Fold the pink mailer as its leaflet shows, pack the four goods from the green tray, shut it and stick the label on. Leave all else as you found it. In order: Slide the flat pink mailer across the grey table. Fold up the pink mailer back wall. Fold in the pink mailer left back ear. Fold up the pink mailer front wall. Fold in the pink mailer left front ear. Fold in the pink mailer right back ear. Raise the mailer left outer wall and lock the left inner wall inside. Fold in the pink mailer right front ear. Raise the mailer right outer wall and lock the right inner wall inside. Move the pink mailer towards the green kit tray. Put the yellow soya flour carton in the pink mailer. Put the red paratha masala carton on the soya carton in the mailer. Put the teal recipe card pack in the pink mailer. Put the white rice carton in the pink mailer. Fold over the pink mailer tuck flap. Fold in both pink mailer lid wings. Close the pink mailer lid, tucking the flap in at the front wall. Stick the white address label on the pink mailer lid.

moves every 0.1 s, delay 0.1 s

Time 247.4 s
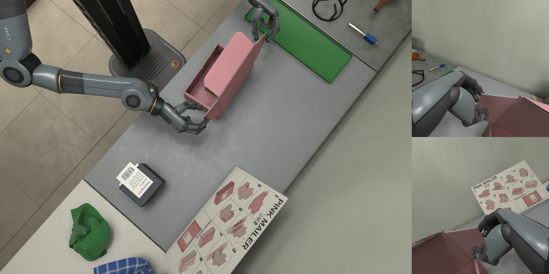C582 R495708293583547529533500405032t517525623i526573624m506573624r487540563e360681324 L547706362491561422401499511025t517473623i525432624m506432624r487460566e506665489

Rt500502500i500498500m500498500 L499501498t500501500i500501500m500499500r500500501
R500500500t500502500i500498500m500497500 Lm500499500r500500501
Rt500503500i500498500 Lt500501501i500501500m500502500
Ri500498500m500497500 Lt500497500i500504500m500504500
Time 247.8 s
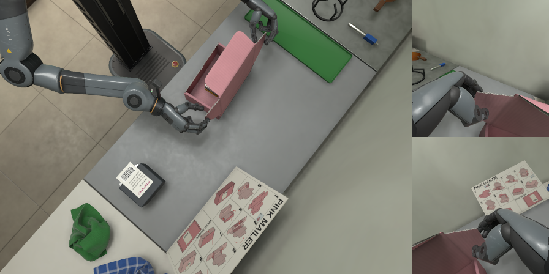C582 R495707293583547529532500405028t517527623i526571624m506571624r487541562e361681324 L547707361493561421400500509024t517473623i525433624m506432624r487460567e505668487

Rt500502500i500498500 Lt500496500
Rt500502500i500497500m500497500 Lt500496500i500504500m500504500
Lt500497500i500504500m500505500
Rt500502500i500498500m500497500 Lt500497500i500504500
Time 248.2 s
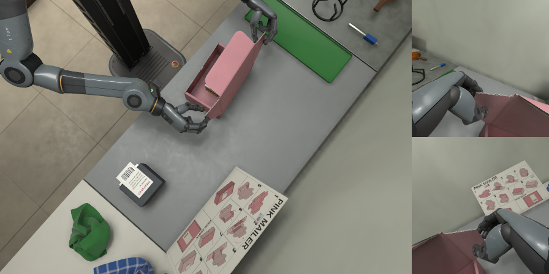C582 R495707293583547529532500405023t517529623i525568624m506569624r487541562e361681324 L547707361493562421400500509016t517469623i525437624m506436624r487460567e505668487

Rt500502500i500498500 Lt500497500i500504500m500505500
Rt500502500i500498500m500497500 Lt500497500i500504500m500505500
Rt500502500i500498500 Lt500497500i500504500m500505500
Rt500502500i500497500m500497500 Lt500496500i500504500m500501500
